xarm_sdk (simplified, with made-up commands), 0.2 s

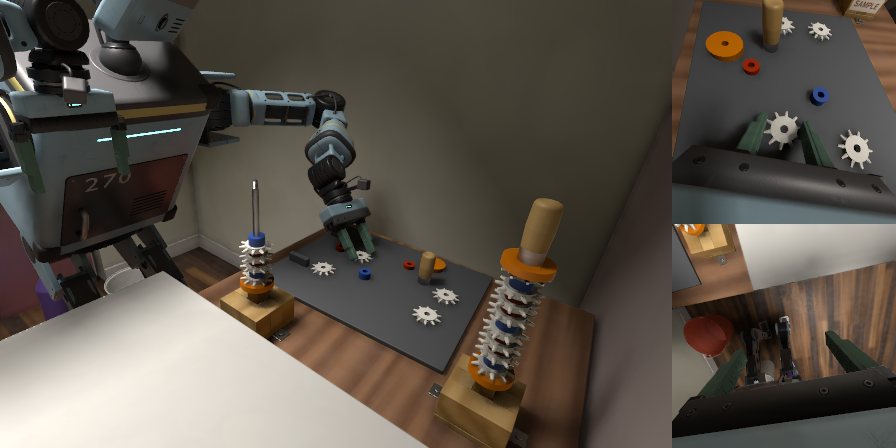R 291 -164 1007, 0 0 -100, 0 -100 0, 110. L 561 266 788, 68 -20 -71, -28 -96 0, 46. Base. Camera 903 -399 1208, -48 76 -43, 83 56 7
right.set_servo_cartesian([291.1, -163.6, 1006.9, 180.0, 0.0, 0.0])
right.set_gripper_position(850)
left.set_servo_cartesian([561.3, 265.7, 788.1, -180.0, -44.8, -16.2])
left.set_gripper_position(356)
base.move(0.0, 0.0, 0.0)

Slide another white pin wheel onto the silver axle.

left.set_servo_cartesian([561.4, 265.7, 788.3, -180.0, -44.8, -16.2])
left.set_gripper_position(47)
base.move(0.1, 0.0, 0.0)
